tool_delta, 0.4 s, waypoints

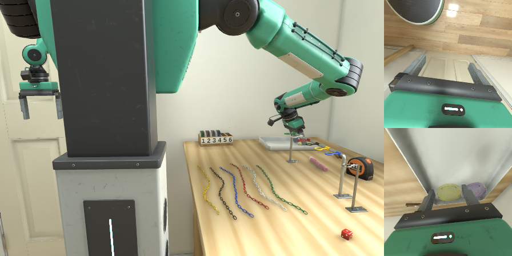R 505 303 1119, 42 91 4, -9 0 100, 69. L -540 131 879, 0 100 0, -100 0 -1, 110. Base. Camera 333, 0 20 98, 100 1 0

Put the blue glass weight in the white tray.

R509509444501516500504 L500500500 B500500500
